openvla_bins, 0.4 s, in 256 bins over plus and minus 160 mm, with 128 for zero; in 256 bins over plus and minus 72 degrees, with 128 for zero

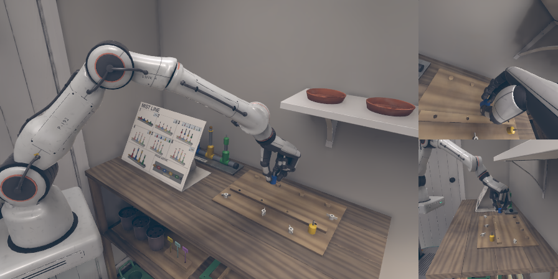R 235 133 964, -1 91 42, 86 -21 46, 14, tips 22 48 176, 34 82 178, 9 84 178, -14 58 82, -31 59 74. Base. Camera 639, 2 -91 -41

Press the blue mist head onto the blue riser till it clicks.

84 71 152 128 131 129 0 128 128 128 128 128 128 128 128 128 127 130 126 128 129 127 128 128 128
